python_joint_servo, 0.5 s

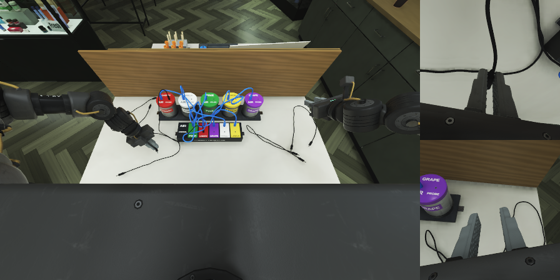R joints 84 81 -102 132 -28 -47 -85, 517 -419 267, 80 0 -60, 19 -95 25, 28. L joints 82 50 -120 108 -45 3 -16, 403 277 68, -13 -35 -93, 38 -88 28, 9. Torso joints 831. Base. Head 0 63. Camera 114 -1 707, 46 0 -89, 0 -100 0
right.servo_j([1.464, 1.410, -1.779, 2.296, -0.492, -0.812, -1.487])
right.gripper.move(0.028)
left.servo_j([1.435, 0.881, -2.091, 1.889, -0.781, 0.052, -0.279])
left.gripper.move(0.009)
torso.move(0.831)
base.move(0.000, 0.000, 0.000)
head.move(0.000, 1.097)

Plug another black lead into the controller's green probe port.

left.servo_j([1.300, 1.004, -2.058, 1.995, -0.312, -0.075, -0.957])
left.gripper.move(0.000)
